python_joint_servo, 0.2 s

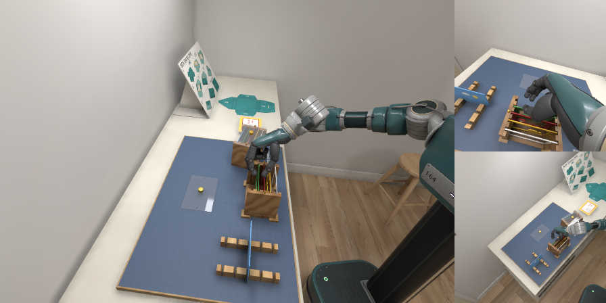R joints 55 45 -41 117 44 -87 79, 576 -116 162, 18 40 -90, 94 -35 4, 14, tips 15 32 124, 24 61 125, 6 60 125, -10 40 61, -22 40 56. Torso joints 620. Base. Camera 772 401 642, -14 -78 -61, -99 13 6
arm.servo_j([0.967, 0.778, -0.714, 2.049, 0.760, -1.526, 1.372])
arm.gripper.move(0.014)
arm.move_thumb(0.015, 0.032, 0.124)
arm.move_index(0.024, 0.061, 0.125)
arm.move_middle(0.006, 0.060, 0.125)
arm.move_ring(-0.010, 0.040, 0.061)
arm.move_little(-0.022, 0.040, 0.056)
torso.move(0.620)
base.move(0.000, 0.000, 0.000)

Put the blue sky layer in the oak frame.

arm.servo_j([1.029, 0.642, -0.773, 1.981, 0.704, -1.565, 1.384])
arm.gripper.move(0.013)
arm.move_thumb(0.015, 0.033, 0.125)
arm.move_middle(0.006, 0.061, 0.125)
arm.move_ring(-0.010, 0.041, 0.064)
arm.move_little(-0.022, 0.040, 0.057)
